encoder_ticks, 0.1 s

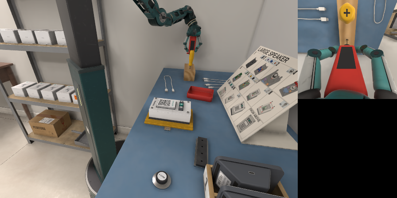R joints -4 42 62 -40 -95 -105, 611 -31 1034, 0 0 -100, -22 98 0, 38, tips 0 -32 151, 24 14 151, -19 11 151. Torso joints 834. Base. Camera -290 -746 1239, 52 71 -48, 81 -59 0
2000,2524,2752,1595,965,853,38,0,-32,151,24,14,151,-19,11,151,834,0,0,2048

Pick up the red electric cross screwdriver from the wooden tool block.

2001,2543,2820,1592,895,801,23,0,0,136,-14,-8,124,17,-10,123,834,0,0,2048
